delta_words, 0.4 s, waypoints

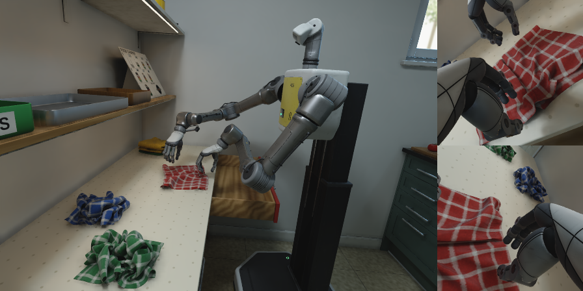R -209 426 1238, -3 100 0, -40 -1 -92, 36, tips 14 24 134, 25 77 136, 7 77 136, -11 77 131. L -29 453 1188, -3 100 0, 100 3 6, 36, tips 14 -25 134, 25 -77 136, 6 -77 135, -11 -77 131. Base. Camera 1313, 2 26 97, 100 -7 0

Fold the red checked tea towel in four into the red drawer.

R right 53 down 1 away 50 tipnear 1 cw 29 tipright 1 open 1t500499500i500500500m500500500r500499500 L left 7 up 7 near 49 ccw 1 tipright 1 open 1t500499500i500500500m500500500r500500500 B500500500
